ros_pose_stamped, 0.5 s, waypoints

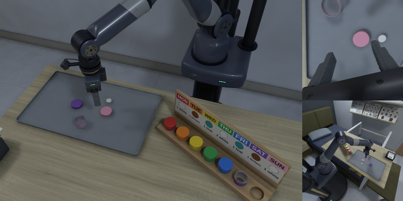R 519 -318 123, 1 0 -100, -86 -51 -1, 64. Base. Camera 1119 117 871, -63 -24 -74, -34 94 -1
pose: {position: {x: 0.5185, y: -0.3182, z: 0.1231}, orientation: {x: -0.869, y: 0.496, z: -0.003, w: 0.004}}
gripper: {position: 0.0642}
base: {forward: 0.0000, left: 0.0000, turn_left: 0.000}

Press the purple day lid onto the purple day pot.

pose: {position: {x: 0.4982, y: -0.4297, z: 0.0835}, orientation: {x: -0.866, y: 0.499, z: -0.006, w: 0.001}}
base: {forward: 0.0000, left: -0.0001, turn_left: 0.000}
